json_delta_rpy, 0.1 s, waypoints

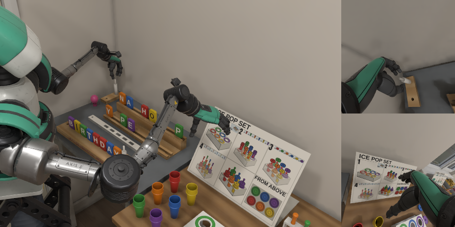R 622 -52 310, 13 11 -99, 99 -4 12, 96, tips 15 -12 123, 21 106 124, 4 106 125, -13 107 122, -28 104 102. L 386 765 151, -1 -2 -100, -64 -76 2, 35, tips 15 -22 124, 24 -72 126, 6 -72 126, -10 -41 66, -22 -39 60. Base. Camera 243 -942 993, 22 81 -54, 97 -25 2

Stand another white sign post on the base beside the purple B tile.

{"right": {"position": {"x": 0.3, "y": -0.9, "z": -0.3}}, "left": {"position": {"x": 1.3, "y": 23.8, "z": -12.7}, "rotation": {"roll": 0.8, "pitch": 0.1, "yaw": 0.1}, "grip": 0.37, "thumb": {"thumb_x": 0.1, "thumb_y": 0.0, "thumb_z": 0.0}, "index": {"index_x": -0.8, "index_y": -0.4, "index_z": 0.0}, "middle": {"middle_x": 0.0, "middle_y": -0.9, "middle_z": -0.1}, "ring": {"ring_x": 0.0, "ring_y": -0.1, "ring_z": -0.6}, "little": {"little_x": 0.2, "little_y": 0.0, "little_z": 0.0}}, "base": {"forward": 0.0, "left": -0.1, "turn_left": 0.0}}
